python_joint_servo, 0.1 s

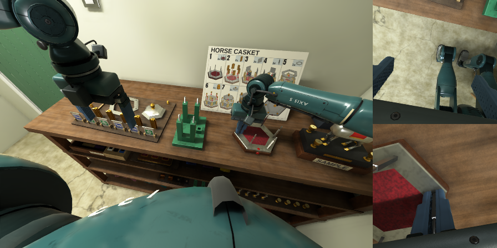R joints 83 27 -93 82 -94 83 -128, 517 -119 43, -1 2 -100, -5 100 2, 5. L joints -7 130 21 133 127 -71 47, 305 262 232, 0 1 -100, 0 -100 -1, 110. Torso joints 371. Base. Head 13 47. Camera 109 17 478, 66 15 -73, 22 -98 0
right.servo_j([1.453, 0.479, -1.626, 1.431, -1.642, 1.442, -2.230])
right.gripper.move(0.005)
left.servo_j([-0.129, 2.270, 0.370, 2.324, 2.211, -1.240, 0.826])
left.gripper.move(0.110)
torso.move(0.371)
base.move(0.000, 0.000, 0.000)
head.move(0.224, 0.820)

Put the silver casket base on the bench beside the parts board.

right.servo_j([1.509, 0.469, -1.607, 1.443, -1.617, 1.513, -2.211])
right.gripper.move(0.000)
left.servo_j([-0.126, 2.267, 0.367, 2.327, 2.208, -1.240, 0.827])
